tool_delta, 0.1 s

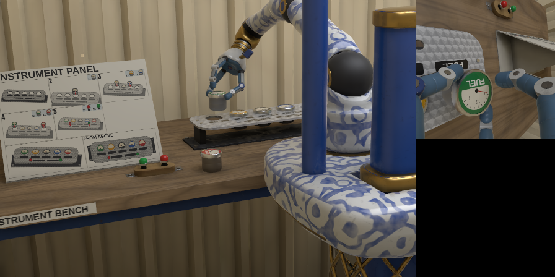R 10 400 1921, -49 64 -59, -87 -40 29, 50, tips 0 -38 147, 18 11 142, -34 21 147. Base. Camera 554, -1 28 96, 100 4 0

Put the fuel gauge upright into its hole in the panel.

R503488501504502497485t500513497i500500499m512484495 B500500500
